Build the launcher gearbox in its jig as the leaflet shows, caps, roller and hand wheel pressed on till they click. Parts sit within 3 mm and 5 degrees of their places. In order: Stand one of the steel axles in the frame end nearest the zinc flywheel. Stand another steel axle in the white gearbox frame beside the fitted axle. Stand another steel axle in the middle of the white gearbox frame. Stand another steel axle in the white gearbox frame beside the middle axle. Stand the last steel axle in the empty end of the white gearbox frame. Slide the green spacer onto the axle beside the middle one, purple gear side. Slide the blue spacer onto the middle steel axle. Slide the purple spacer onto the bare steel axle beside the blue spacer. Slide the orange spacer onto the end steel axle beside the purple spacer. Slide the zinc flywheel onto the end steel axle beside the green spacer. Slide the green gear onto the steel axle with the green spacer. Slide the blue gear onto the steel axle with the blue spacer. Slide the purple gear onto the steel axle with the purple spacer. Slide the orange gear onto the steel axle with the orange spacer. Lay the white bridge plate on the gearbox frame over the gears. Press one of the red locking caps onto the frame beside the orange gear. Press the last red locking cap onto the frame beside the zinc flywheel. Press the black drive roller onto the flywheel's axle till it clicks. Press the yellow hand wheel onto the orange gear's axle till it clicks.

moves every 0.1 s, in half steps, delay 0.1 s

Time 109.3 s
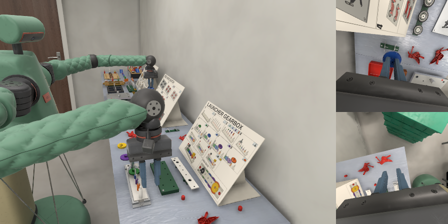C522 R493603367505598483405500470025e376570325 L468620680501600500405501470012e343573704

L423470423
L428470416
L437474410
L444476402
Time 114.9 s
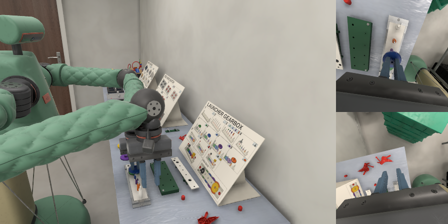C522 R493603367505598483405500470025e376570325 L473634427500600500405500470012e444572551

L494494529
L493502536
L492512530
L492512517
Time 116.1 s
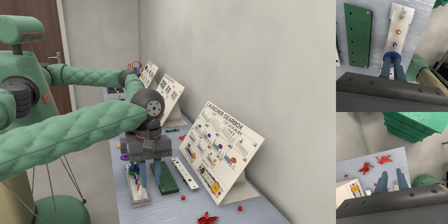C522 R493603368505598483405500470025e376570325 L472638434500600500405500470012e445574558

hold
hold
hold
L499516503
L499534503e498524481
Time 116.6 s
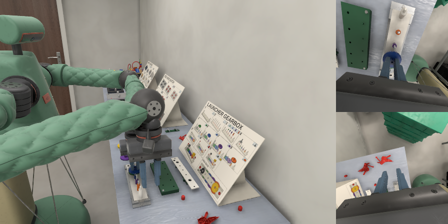C522 R493603367505598483405500470025e376570325 L471640434500600500405500470012e445575558

Re510502502 L496534502e498522481
L498516501500500500500
L496508502
hold
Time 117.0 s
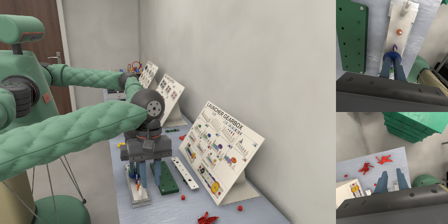C522 R493603367505598483405500470025e376570325 L471646434500600500405500470012e445578558

hold
hold
L498498501500500500513
hold
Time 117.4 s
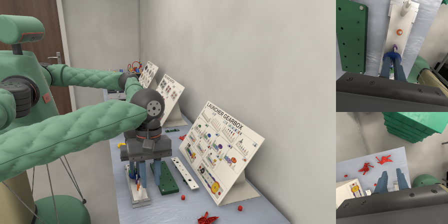C522 R493603367505598483405500470025e376570325 L471646434500600500405500470012e445578558

hold
hold
L497492503
L497478503
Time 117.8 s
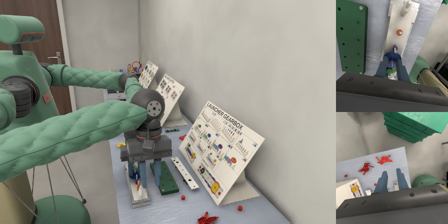C522 R493603367505598483405500470025e376570325 L471646434500600500405500470025e445578558

L497458503
L498430505
R494496507500500500507e510502502 L495410513e499458498
R490500527 L492400526e501450511
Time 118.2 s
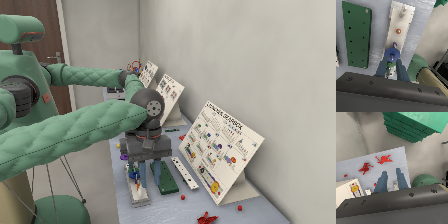C522 R493603367505598483405500470025e376570325 L472636435500600500405500470025e445575559

R481504550503500501500 L489404538e500454524
R472512579 L487410552
R465520597504500500500 L485416562
R464526604504500500500 L483424574
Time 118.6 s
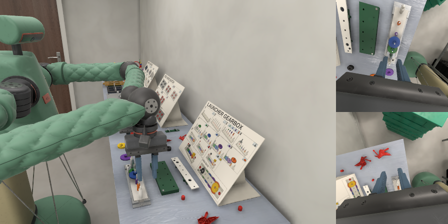C522 R489606379505599485405500470032e378571325 L469617443500600500405500470025e445564567

R464528603505500502500 L481434579
R463530605505500502500 L478440585e495474571
R462530603505500502500 L478448587
R462530603505500502500 L478454591
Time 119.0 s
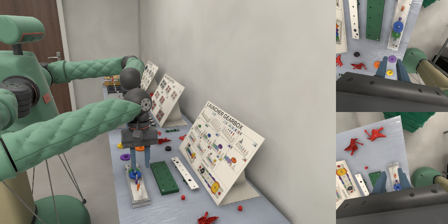C522 R481612400504599488405500470032e382572326 L466604460500600500405500470025e444557582

R462532603505500502500 L478460596
R464532603505500502500 L478464596e485492582
R465532602505500502500 L476466597e481492584
R464534603505500502500 L475470599e478492585
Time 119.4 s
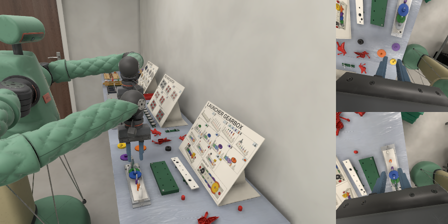C522 R474619422503600491405500470032e391574329 L462597479500600499405500470025e441553601

R463536601505500502500 L475474599
R464536600504500500500 L477478599
R464536600504500500500e571522535 L477480599
R464538598505500502500 L478482600
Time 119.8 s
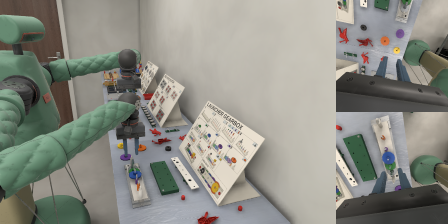C522 R466628443502600494405500470032e404579335 L457592500500600499405500470025e435552621

R465538597505500502500 L477482599e461502584
R465544597505500502500 L475484599e458502581
R464548598504500500500 L474484602e453508585
R466552593504500500500 L476488601e450510582
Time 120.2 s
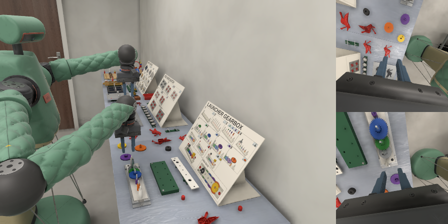C522 R459637463501600497405500470032e419584344 L452589520500600500405500470025e426551640

R470552582 L477488599
R478550558503500501500 L476490601
R487540534503500501500 L474492602
R493520514 L474490602
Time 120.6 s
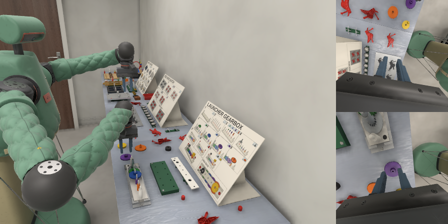C522 R454648477500600499405500470032e431592354 L448587541500600500405500470025e414553658

R495504504 L477490594
L480492582e443510557
L486496557
L492496530
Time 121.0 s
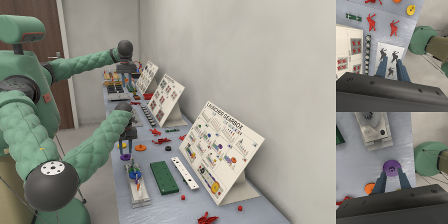C522 R454650478500600500405500470032e432594355 L443586559500600500405500470025e400556673

hold
hold
hold
hold
